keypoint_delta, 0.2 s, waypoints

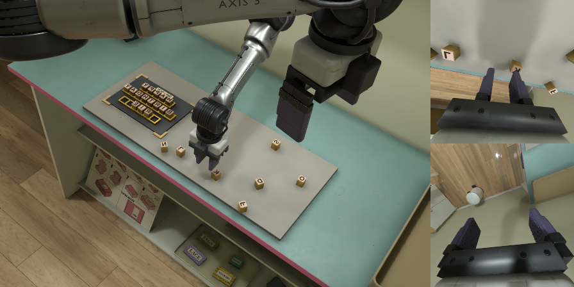R 152 394 430, 0 100 0, 74 0 67, 94. L 39 1007 861, 0 100 0, 83 0 -56, 31. Base. Camera 1082, 4 74 68, 100 -6 0

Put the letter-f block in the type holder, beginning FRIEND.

R500501500 L570500420509500529491500471 B501500500
